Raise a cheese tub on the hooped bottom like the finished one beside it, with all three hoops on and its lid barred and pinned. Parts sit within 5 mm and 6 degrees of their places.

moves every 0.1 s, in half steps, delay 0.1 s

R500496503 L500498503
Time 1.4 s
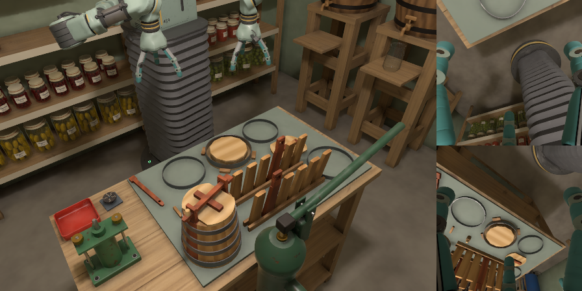C541 R446640513500600500574500567142t500418647i571541647m429541647e378600511 L528649547500600500426500433142t500582647i571459647m429459647e549598614

B502500500
B508501501
B516503503
R506500501 B525504504
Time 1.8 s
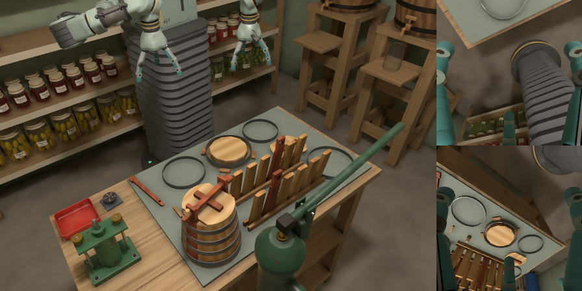C541 R446640513500600500574500567142t500418647i571541647m429541647e379600510 L529648546500600500426500432142t500582647i571459647m429459647e550598614

B532505505
B539506506
B545508507
B549508508
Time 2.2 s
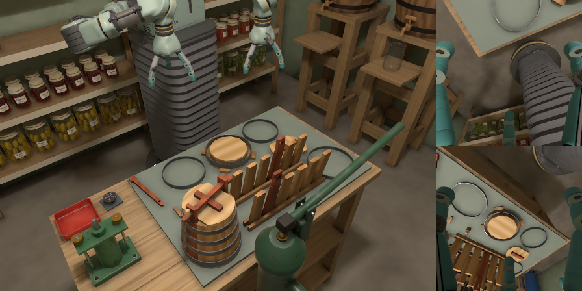C541 R463640502500600500573500569142t500418647i571541647m429541647e396601498 L544649538500600500427500431142t500582647i571459647m429459647e563598605

B552508508
L499496506 B554509509
B555509509
B553509509
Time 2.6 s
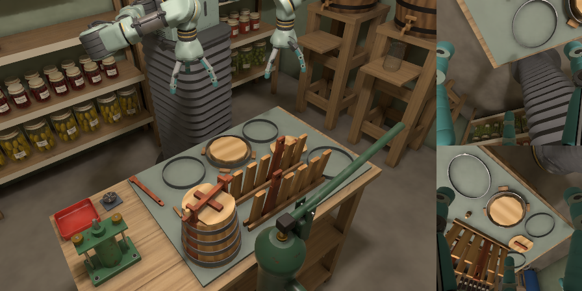C541 R480640492500600500571500570142t500418647i571541647m429541647e410600488 L561649528500600500429500430142t500582647i571459647m429459647e576598598

B551508508
B547508507
B543507507
B537506506
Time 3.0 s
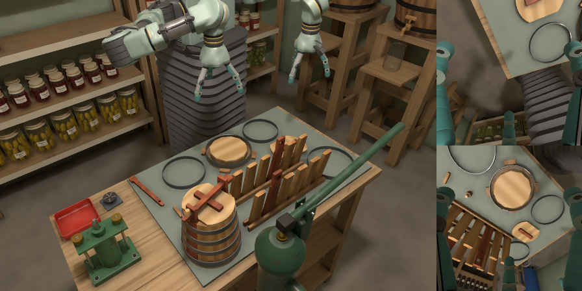C541 R502640479500600500570500572142t500418647i571541647m429541647e434600472 L582649517500600500431500428142t500582647i571459647m429459647e598598586

B530504505
B522503503
B513502502
hold
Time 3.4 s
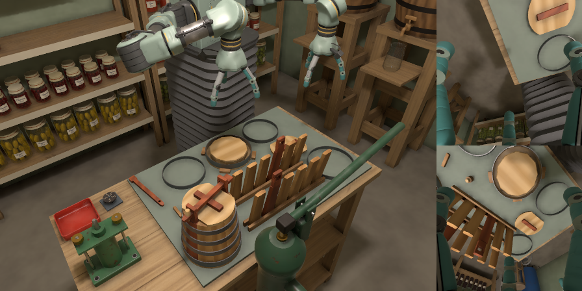C541 R511640473500600500569500573142t500418647i571541647m429541647e442600466 L590649513500600500431500427142t500582647i571459647m429459647e605598582

hold
hold
hold
hold
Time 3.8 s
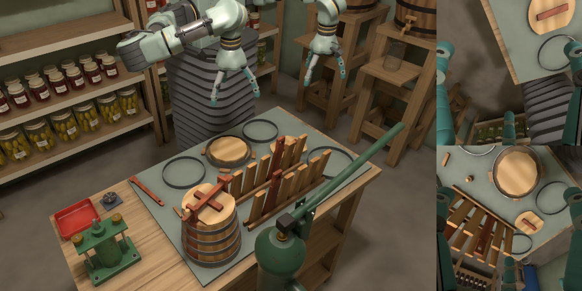C541 R510640474500600500569500573142t500418647i571541647m429541647e443600466 L590648514500600500431500427142t500582647i571459647m429459647e606598582

R505500496500498500500
R501504489500488500500 L501498502
R499512473500476500500t500504500i497498500m503498500
R499526444501452502500t500512500i490494500m510494500
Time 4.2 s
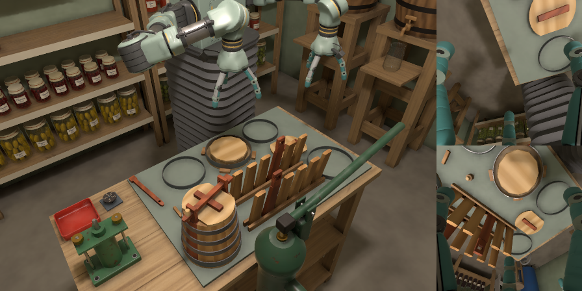C541 R511641472500600500567500574142t500418647i571541647m429541647e444601466 L591649513500600500432500427142t500582647i571459647m429459647e606598582

R501542415503428500500i490494500m510494500
R504556389504408502500t500510500i491495500m509495500
R506564375504398502500t500507499i491495499m509495499
R505568371504394502500t500506500i491495500m509495500
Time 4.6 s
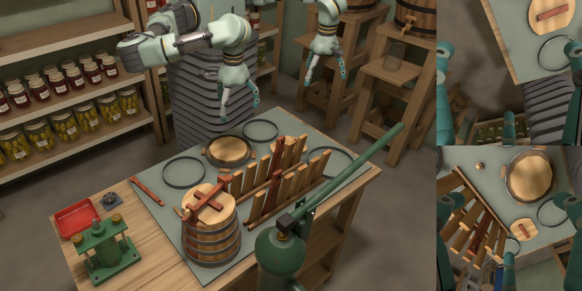C541 R511647460499600502537498593121t500431647i559534647m441534647e443601466 L590649513500600500431500427142t500582647i571459647m429459647e606598582

R504566369504392499500t500505500i491495500m509495500
R502566371504396499500t500506500i490494500m510494500 L499498506
R502564371506402498500t500507500i490494500m510494500
R505564374504414499500t500508500i490494500m510494500
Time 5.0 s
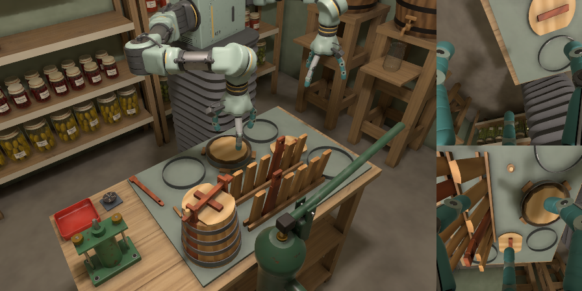C541 R512658440497600505483495598099t500439647i548528647m452528647e447602465 L590649513500600500431500427142t500582647i571459647m429459647e606598582

R504560379503426498500t500508500i490494500m510494500
R503550401502444499500t500508500i490494500m510494500
R503536426502460499500t500508500i489494500m510494500
R502520458500476500500t500508500i489494500m511494500
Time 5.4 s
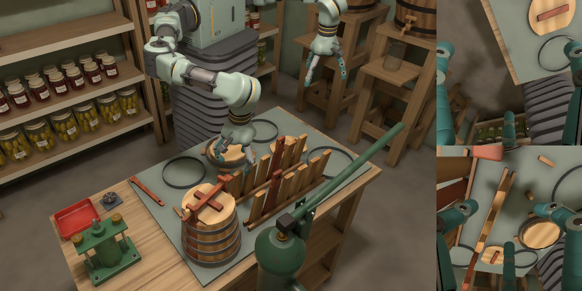C541 R513667422496600507448492585075t500448647i537521647m463521647e459605464 L590649513500600500431500427142t500582647i571459647m429459647e606598582

Rt500512500i489494500m511494500
Rt500512500i490494500m511494500
Rt500512500i495497500m505497500
Rt500512500i496498500m504498500
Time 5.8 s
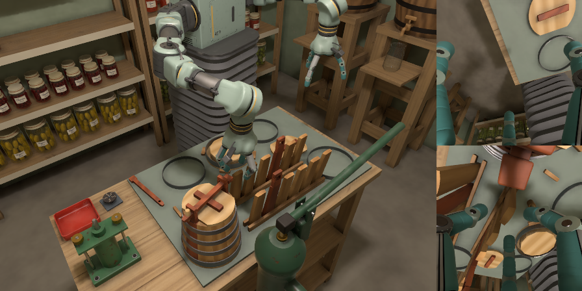C541 R513669418495600506441492581047t500462647i525514647m476514647e465606464 L590649513500600500431500427142t500582647i571459647m429459647e606598582

Rt500509500i499499500
Rt500505498i490494496m510494496
Rt500503500i499499500m501499500
R499494506t500505499i494497498m506497498
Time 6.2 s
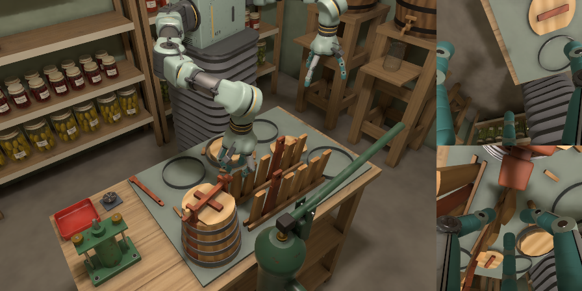C541 R513669417495600506441492581032t500472646i519511645m481511645e465606465 L590649513500600500431500427142t500582647i571459647m429459647e606598582

R499492508t500510497i490495496m509495496
Rt500500501i501501500m498501500
Rt500499501i505503502m494503502
hold
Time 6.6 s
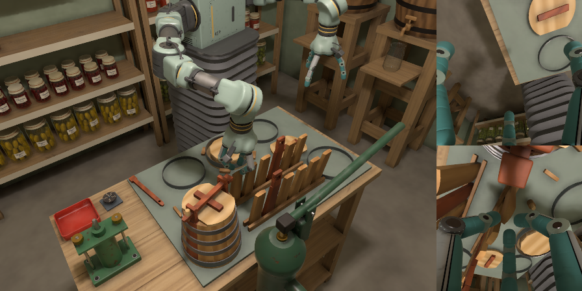C541 R513669418495600506441492581022t500477645i515509644m485509644e465606464 L590649513500600500431500427142t500582647i571459647m429459647e606598582

hold
R498504507
R496512508
R495530509i501500500
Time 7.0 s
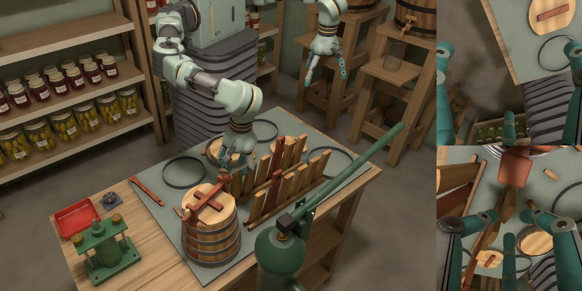C541 R513669418495600506442492581033t500475646i521512647m478512647e465606464 L590649513500600500431500427142t500582647i571459647m429459647e606598582

R493546511
R495554509
R495552509t500504500i496498500m504498500
R498538507499500498500t500512500i490494500m510494500
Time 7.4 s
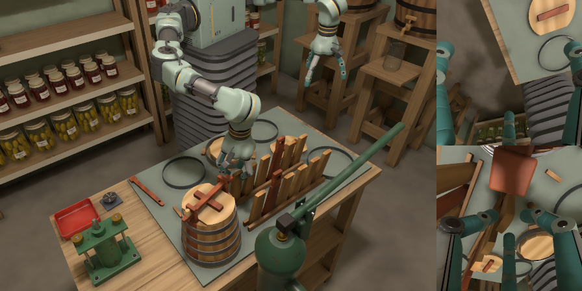C541 R512676419495600506442492581034t500475646i521512647m478512647e464609464 L590649513500600500431500427142t500582647i571459647m429459647e606598582

R498524507i490494500m510494500
Rt500502500i497498499m503498499
Rt500505497i492496496m507496496
Rt500510495i489492493m511493493
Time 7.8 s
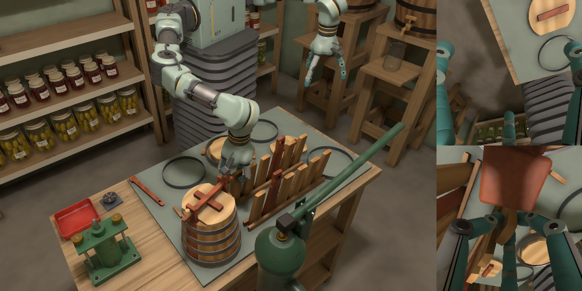C541 R512680419496600506441493581017t500483647i513508646m486508646e463612464 L590649513500600500431500427142t500582647i571459647m429459647e606598582

Rt500513494i487492493m513492493
Ri490492494m510492494
Rt500512494i494492496m507492496
Ri496491496m504491497
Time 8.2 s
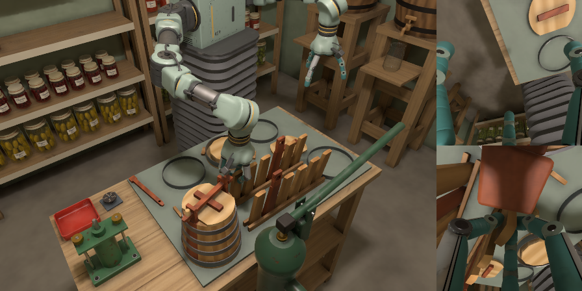C541 R512680419496600506441493581009t500484646i508507644m493507644e463612464 L590649513500600500431500427142t500582647i571459647m429459647e606598582

Rm503491497
R498494504i497490496
R498484504
R498470507m502490496
R492446516
R485428530500498500500i498490497m501490497
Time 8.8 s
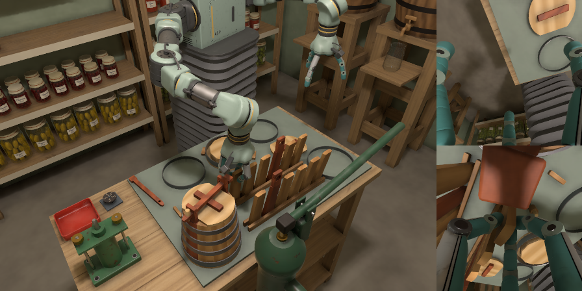C541 R512678419496600506441493581009t500483646i508507644m492507644e462612464 L590649513500600500431500427142t500582647i571459647m429459647e606598582

R474424557500494500500
R463432583502490499500
R459454606500484500500t500514493i499490497m500490497
R459476619500478500500
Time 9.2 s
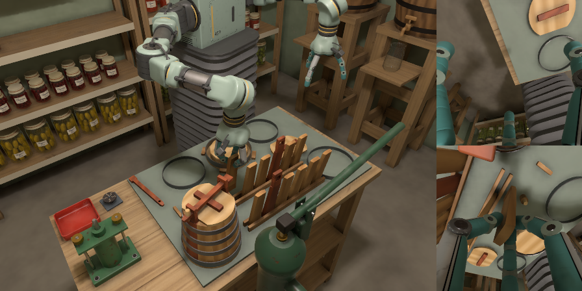C541 R508668427496600506439493579009t500483646i508506644m492506644e454606464 L590649513500600500431500427142t500582647i571459647m429459647e606598582

R461492625500474500500
R464500628502472499500
R465502630502470499500
R466504631500470500500
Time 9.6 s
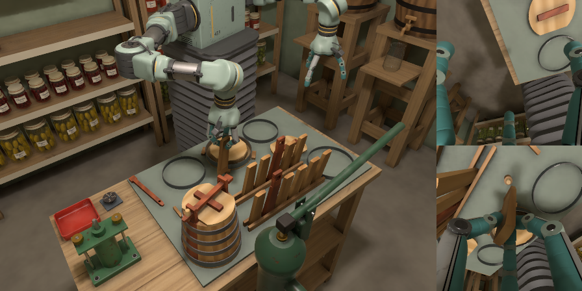C541 R502667445495600504429494570009t500483646i508506644m492506644e440605466 L590649513500600500431500427142t500582647i571459647m429459647e606598582

R466504631500470500500i500490497m500491498
R468506630500470500500
R467504629500470500500
R467504629500472500500
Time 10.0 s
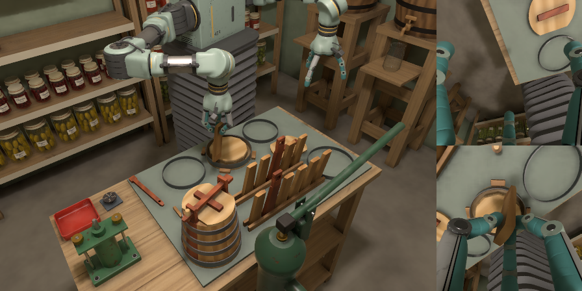C541 R497668464495600503419494558009t500483646i508506644m492506644e431607468 L590649513500600500431500427142t500582647i571459647m429459647e606598582

R467504626500472500500
R468504617502474499500
R475504597502478499500
R482502573502484499500
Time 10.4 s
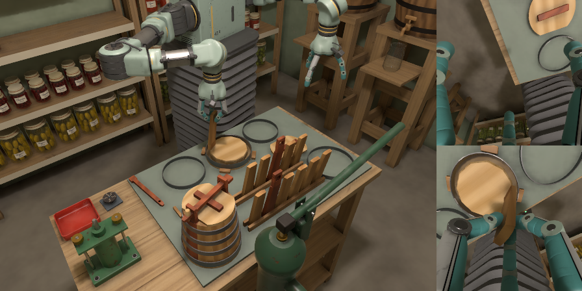C541 R492669482495600502411495546009t500483646i508506644m492506644e427608469 L590649513500600500431500427142t500582647i571459647m429459647e606598582

R488500546500490500500
R494498525
hold
hold
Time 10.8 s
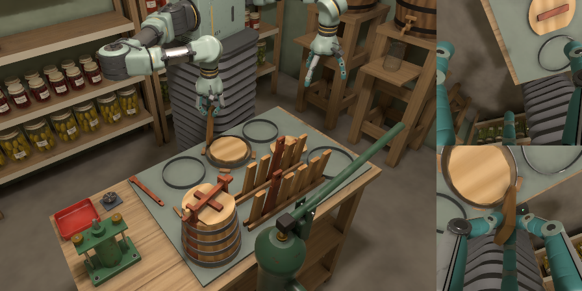C541 R491670489495600502409495541009t500483646i508506644m492506644e426608470 L590649513500600500431500427142t500582647i571459647m429459647e606598582

hold
R500500503
R500506503502500499500
R500514503
R500522503
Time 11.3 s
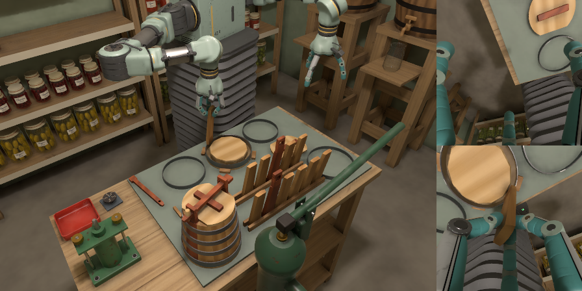C541 R491670490495600502409495541009t500483646i508506644m492506644e426609470 L590649513500600500431500427142t500582647i571459647m429459647e606598582

R500530503502500499500
R500532503
R500530503
R500526503499500498500t500511494i500493498m500493498
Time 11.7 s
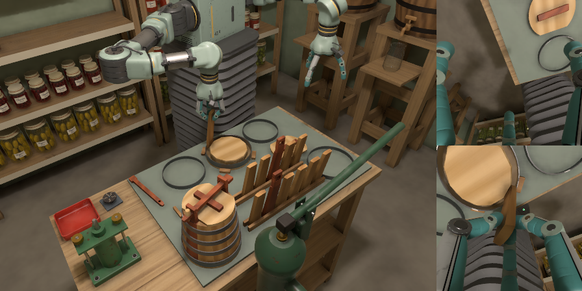C541 R491675490496600503409495541009t500483646i508506644m492506644e426610470 L590649513500600500431500427142t500582647i571459647m429459647e606598582

R500518503t500504498i500497499m500498499
Rt500499500i501500500m499500500
Rt500498500i502501500m498501500
Rt500497500i503502500m496502500
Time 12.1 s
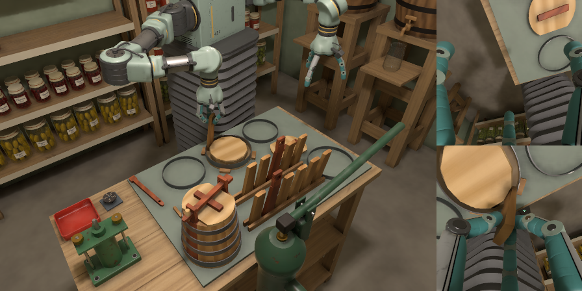C541 R491678489496600503409495541011t500481647i508507644m491507644e425612470 L590649513500600500431500427142t500582647i571459647m429459647e606598582

Rt500497499i504502500m495502500
Rt500493500i510505502m490505502
Rt500496500i510504502m491504502
Rm493503502
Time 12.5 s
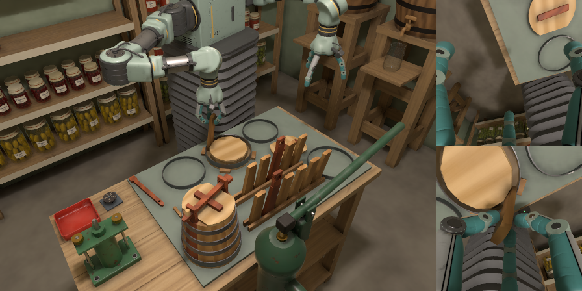C541 R491678489496600503409496541024t500476646i515510645m485510645e425612470 L590649513500600500431500427142t500582647i571459647m429459647e606598582

Ri505502501m496502501
hold
hold
Rm499500500
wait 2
R500484503
R501466502
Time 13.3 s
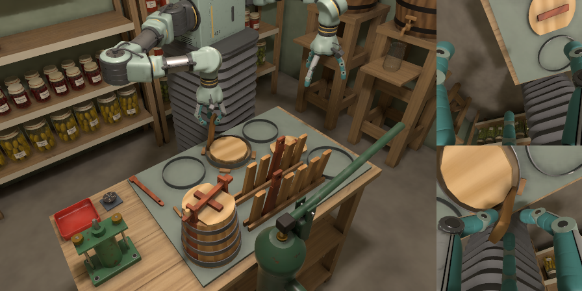C541 R491678489496600503409495541033t500475646i521512646m479512646e425612470 L590649513500600500431500427142t500582647i571459647m429459647e606598582

R506440495500502500500
R512420483500504500500
R525420457500510500500
R539434431501516502500
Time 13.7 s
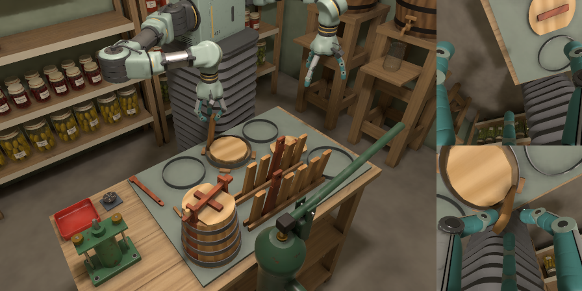C541 R492670488496600503409496542033t500475646i521512646m479512646e426608470 L590649513500600500431500427142t500582647i571459647m429459647e606598582

R554458404501524502500e543478486
R562478385501528502500e556484484
R566490374500530503500e568484482
R568496370500532503500
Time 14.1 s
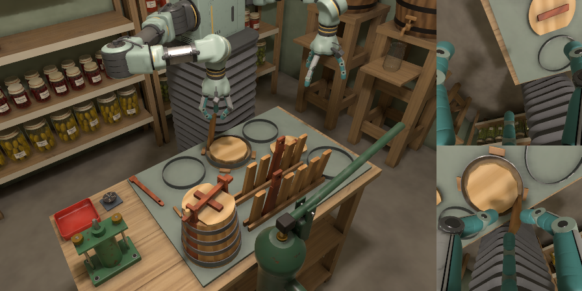C541 R498664476496600504414495550033t500475646i521512646m479512646e430606468 L590649513500600500431500427142t500582647i571459647m429459647e606598582

R568498370500532503500
R569498369498532501500
R569502369498532501500
R568508370498532501500
